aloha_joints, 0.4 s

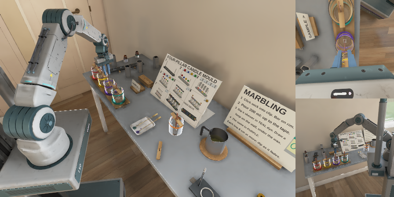R joints -76 51 -1 77 1 52 -45, 223 598 176, 1 0 -100, -87 -49 -1, 15. Torso joints 603. Base. Camera 411 -413 784, 6 76 -65, 99 -10 -2
[-1.323, 0.887, -0.025, 1.344, 0.012, 0.906, -0.783, 0.14, 0.603, 0.000, 0.000, 0.000]

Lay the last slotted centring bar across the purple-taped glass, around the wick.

[-1.249, 0.728, -0.050, 1.573, 0.036, 0.842, -0.806, 0.14, 0.604, 0.000, 0.000, 0.000]
